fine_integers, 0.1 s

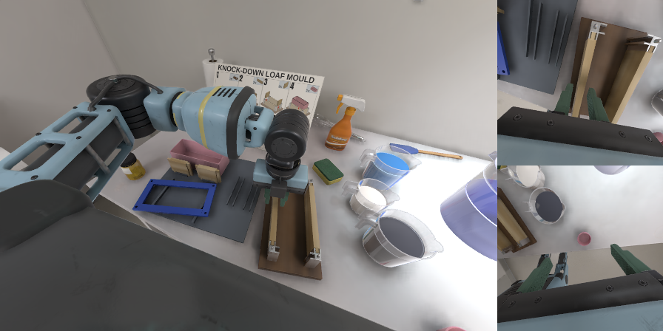R 298 -354 312, 0 0 -100, 0 -100 0, 110. L 388 49 113, 1 0 -100, 15 -99 0, 28. Base. Head 20 47. Camera 127 27 511, 64 23 -73, 34 -94 0
29790,-35435,31227,-31411,-17,-44,11000,38787,4863,11320,31307,2313,119,2777,0,0,0,3492,8153

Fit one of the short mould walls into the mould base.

29803,-35410,31227,-31412,-17,-46,11000,39338,6843,12105,31397,371,91,2777,2,-14,0,3486,8152
